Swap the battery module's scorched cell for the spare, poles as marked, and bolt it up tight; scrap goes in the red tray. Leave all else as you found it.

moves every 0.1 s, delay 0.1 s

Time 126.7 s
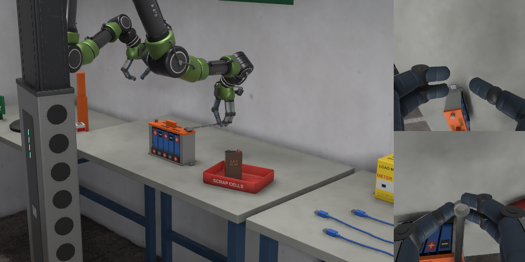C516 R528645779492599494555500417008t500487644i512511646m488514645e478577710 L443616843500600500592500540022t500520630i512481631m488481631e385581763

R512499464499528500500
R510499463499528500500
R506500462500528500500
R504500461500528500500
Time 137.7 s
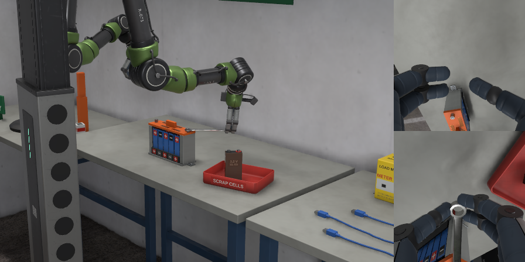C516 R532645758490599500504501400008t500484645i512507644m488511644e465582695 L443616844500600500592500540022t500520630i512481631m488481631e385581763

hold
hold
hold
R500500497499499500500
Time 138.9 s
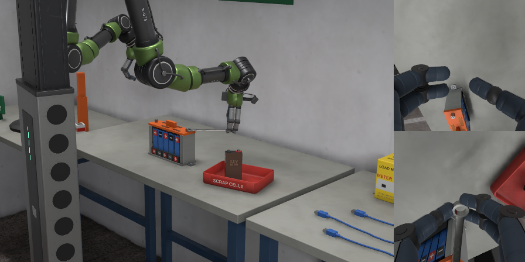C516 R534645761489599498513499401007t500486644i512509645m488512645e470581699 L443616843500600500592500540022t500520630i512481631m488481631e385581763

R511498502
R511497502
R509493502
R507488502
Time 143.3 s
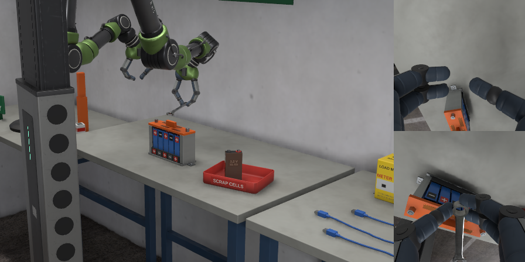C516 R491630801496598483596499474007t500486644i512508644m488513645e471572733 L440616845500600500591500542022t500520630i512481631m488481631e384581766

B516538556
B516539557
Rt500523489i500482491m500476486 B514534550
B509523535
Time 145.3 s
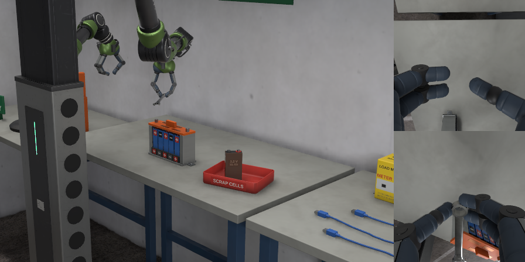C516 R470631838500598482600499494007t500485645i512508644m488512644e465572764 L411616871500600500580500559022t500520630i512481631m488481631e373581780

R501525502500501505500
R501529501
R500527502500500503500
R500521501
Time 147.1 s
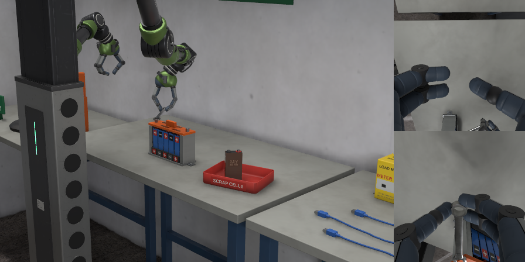C516 R470645839494598481600505493008t500484646i512508644m488511644e468570768 L411616871500600500580500559022t500520630i512481631m488481631e373581780

R502499492500501504500
R502499492500501504500
R501499492t500520491i500489495m500482490
R500499492t500522490i500487494m500480489
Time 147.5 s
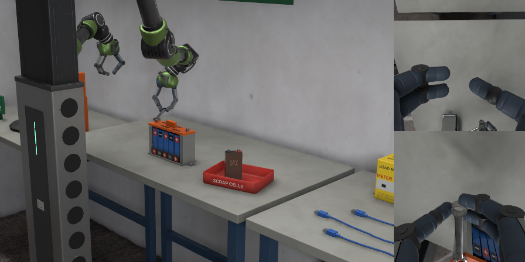C516 R471645837489598482599509491008t500484646i512508644m488511644e468571766 L411616871500600500580500559022t500520630i512481631m488481631e373581780

R501499492t500525488i500485493m500478488
R502499493499501500500t500526487i500484492m500478487
R503499493499502500500
R503499493500502500500
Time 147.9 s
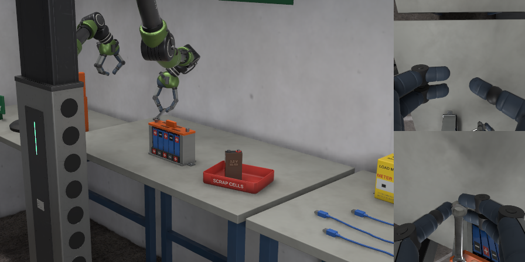C516 R471645835488598481599510491008t500485646i512507644m488511644e468572764 L411616871500600500580500559022t500520630i512481631m488481631e373581780

R502499492500502500500
R502499492
R501499492500501500500
R501499493
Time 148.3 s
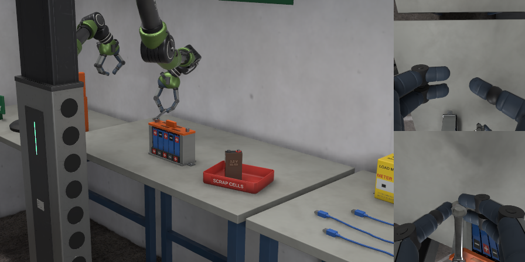C516 R472645833488598481599510488007t500485646i512507644m488511644e468573761 L411616871500600500580500559022t500520630i512481631m488481631e373581780

R500500494
hold
hold
R507499496500506500500
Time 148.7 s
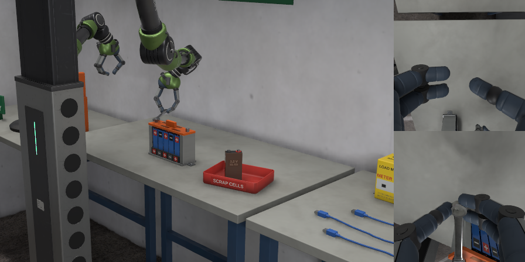C516 R472645831488598482599510488007t500485646i512507644m488511644e468574760 L411616871500600500580500559022t500520630i512481631m488481631e373581780

R515499494500512500500
R525499490500520500500
R531499486500525500500
R534499482500528500500
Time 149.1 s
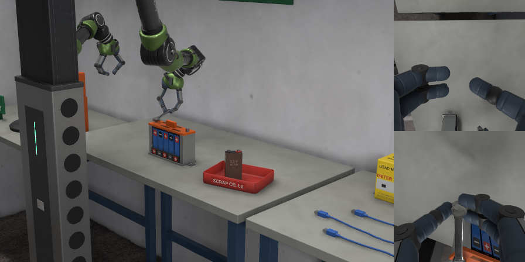C516 R478645830485598484596510473007t500485646i512507644m488511644e469576755 L411616871500600500580500559022t500520630i512481631m488481631e373581780

R534499478500529500500
R532499475500529500500
R530500473499529500500
R527500471499529500500
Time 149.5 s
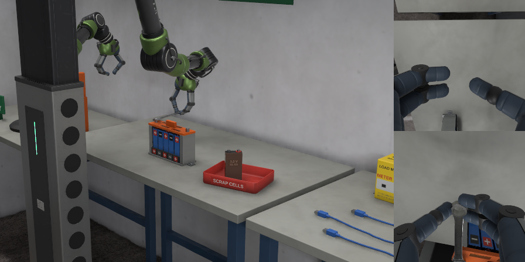C516 R489645823481598490581510442007t500485646i512507644m488511644e469579744 L411616871500600500580500559022t500520630i512481631m488481631e373581780

R525499469500529500500
R522499467500529499500
R519499465500528499500
R516500463500528499500
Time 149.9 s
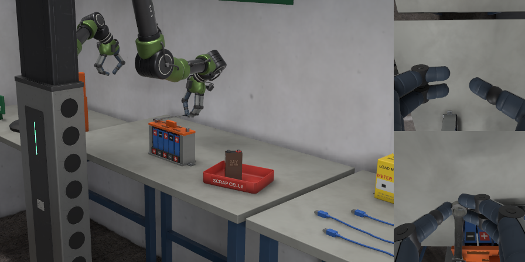C516 R498645812478598497556510418007t500485646i512507644m488511644e464582732 L411616871500600500580500559022t500520630i512481631m488481631e373581780

R513500462500528500500
R510500461500529500500
R507499461500528500500
R504499460499528500500
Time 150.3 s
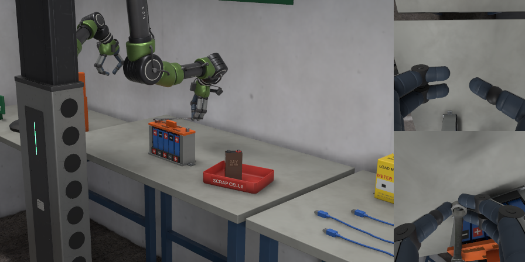C516 R502645800478598505524510404007t500484646i512507644m488511644e454584720 L411616871500600500580500559022t500520630i512481631m488481631e373581780

R501499460499528500500
R497500460500528499500
R494500461500527499500
R492500464500524499500t500527486i500485493m500479488
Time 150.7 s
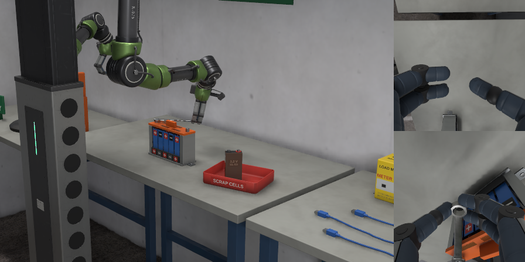C516 R502645786481598512490510401007t500484646i512507644m488511644e440582710 L411616871500600500580500559022t500520630i512481631m488481631e373581781

R492500469499521500500
R495500480499513500500
R498500489
hold
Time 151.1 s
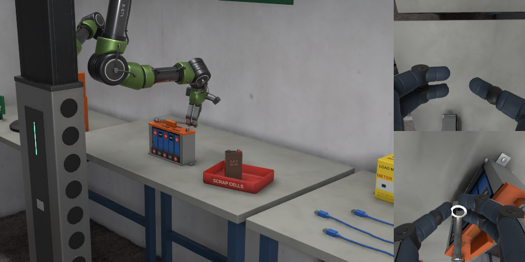C516 R499645778485598515468510406007t500484646i512507644m488511644e431580705 L411616871500600500580500559022t500520630i512481631m488481631e373581781

R501500497500500500500
hold
hold
R503500501500497500500
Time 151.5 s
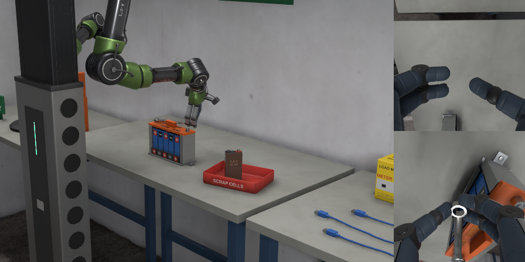C516 R499645777485598516467510406007t500484646i512507644m488511644e430580705 L411616871500600500580500559022t500520630i512481631m488481631e373581781

R505500504500495500500
R505500504
R505499502
R505499500
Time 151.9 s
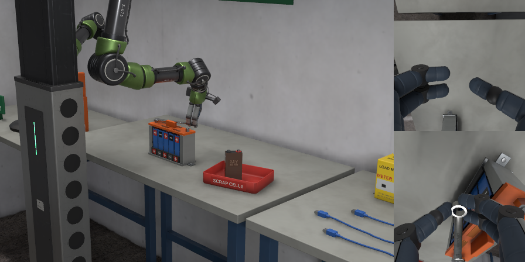C516 R500645779484598515470510405007t500485646i512507644m488511644e432580706 L411616871500600500580500559022t500520630i512481631m488481631e373581780

R506500499
R508500499
R510499499
R512498499
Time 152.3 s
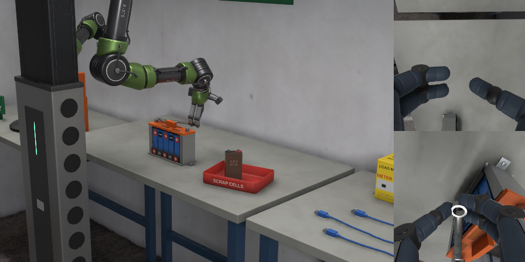C516 R503644778484598515470510405007t500485645i512507644m488511644e434581707 L411616871500600500580500559022t500520630i512481631m488481631e373581780

R512498501500498500500
R513498512500490500500
R513498527500480500500
R510498543500471500500
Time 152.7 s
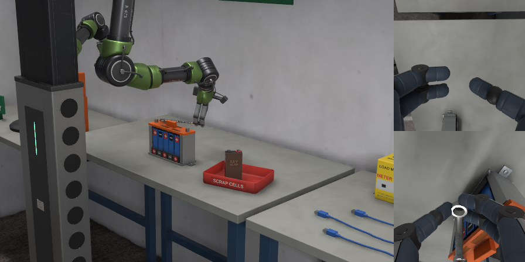C516 R507644782483598513480510403007t500485645i512507644m488511644e440583712 L411616871500600500580500559022t500520630i512481631m488481631e373581780

R506499552500466500500
R500499557500464500500
R494499558500463501500
R487498556500463501500
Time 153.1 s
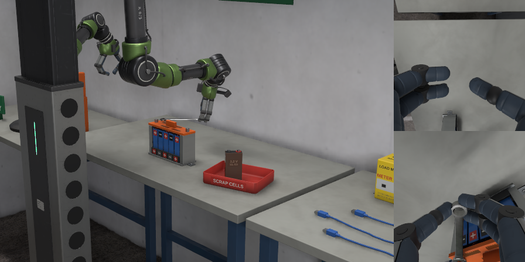C516 R508644801479598504522509403007t500485645i512507644m488511644e459584724 L412616871500600500580500559022t500520630i512481631m488481631e373581780

R480498554501463501500
R474498551501463500500
R469498549501463500500
R464498545500463501500
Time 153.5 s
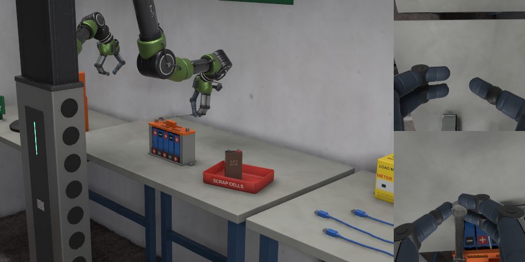C516 R501644819479598495562509422007t500485645i512507644m488511644e470580741 L411616871500600500580500559022t500520630i512481631m488481631e373581780

R459499541500463501500
R454499535500464501500
R450499530501464500500
R447499524500463500500
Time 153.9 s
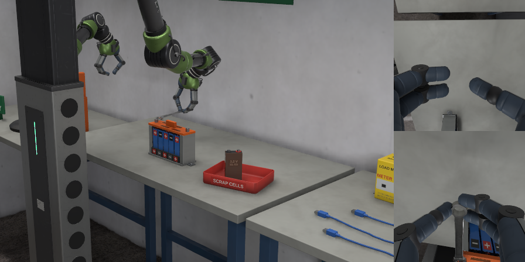C516 R486644832483598486590509457007t500485645i512507644m488511644e472574757 L411616871500600500580500559022t500520630i512481631m488481631e373581780

R445499518500463501500
R443499512500463501500
R443499506500464501500
R448499500500467500500
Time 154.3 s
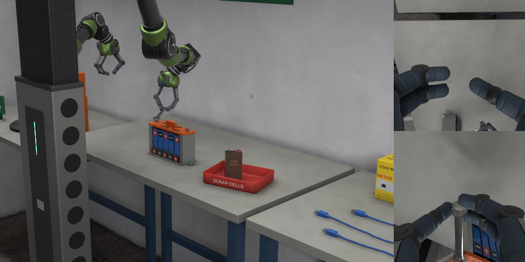C516 R466644838491598480600509500007t500485645i512507644m488511644e467569768 L411616871500600500580500559022t500520630i512481631m488481631e373581780

R456498497500472500500
R472499495500482501500
hold
R497499498
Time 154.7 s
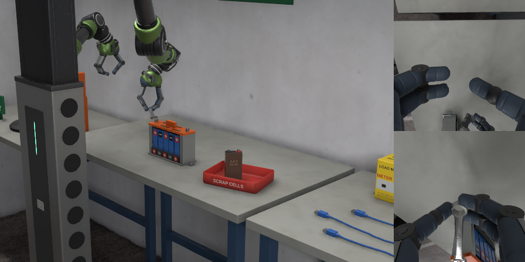C516 R455644837496598479596510526007t500485645i512507644m488511644e461568771 L411616871500600500580500559022t500520630i512481631m488481631e373581780

R500499499
hold
hold
R500500497
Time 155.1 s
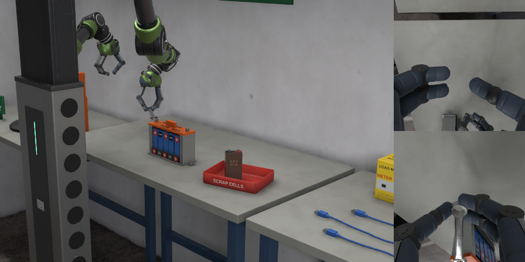C516 R455644837495598478596510526007t500485645i512507644m488511644e461568772 L411616871500600500580500559022t500520630i512481631m488481631e373581780

R500501494501499499500t500527485i500486493m500479489
R500502492501498499500
R501502492
R502501493
